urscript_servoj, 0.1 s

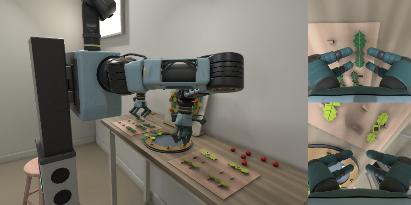R joints 99 55 -116 125 -90 80 36, 344 -205 50, -16 -9 -98, -84 -52 18, 25, tips 19 -21 109, 19 21 109, -19 21 109, -19 -21 109. L joints 93 64 -114 108 -98 72 46, 438 298 17, 0 5 -100, 100 -1 0, 27, tips 19 22 109, 19 -21 109, -19 -22 109, -19 21 109. Torso joints 685. Base. Camera -178 -749 397, 56 80 -22, 82 -57 1
servoj([1.7314, 0.9572, -2.0262, 2.1733, -1.5636, 1.3888, 0.6315]) # right
rq_move(197) # right
set_thumb([0.019, -0.021, 0.109]) # right
set_index([0.019, 0.021, 0.109]) # right
set_middle([-0.019, 0.021, 0.109]) # right
set_ring([-0.019, -0.021, 0.109]) # right
servoj([1.6261, 1.1092, -1.9844, 1.8920, -1.7058, 1.2524, 0.7959]) # left
rq_move(194) # left
set_thumb([0.019, 0.022, 0.109]) # left
set_index([0.019, -0.021, 0.109]) # left
set_middle([-0.019, -0.022, 0.109]) # left
set_ring([-0.019, 0.021, 0.109]) # left
set_torso([0.685])
set_base([0.000, 0.000, 0.0000])

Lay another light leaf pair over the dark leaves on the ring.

servoj([1.7137, 1.1626, -2.0646, 2.1632, -1.5505, 1.3904, 0.8085]) # right
servoj([1.6164, 1.1343, -1.9730, 1.8810, -1.6688, 1.2165, 0.7661]) # left
set_index([0.019, -0.022, 0.109]) # left
set_middle([-0.019, -0.021, 0.109]) # left
set_ring([-0.019, 0.022, 0.109]) # left
set_torso([0.689])
set_base([0.000, 0.000, -0.0002])
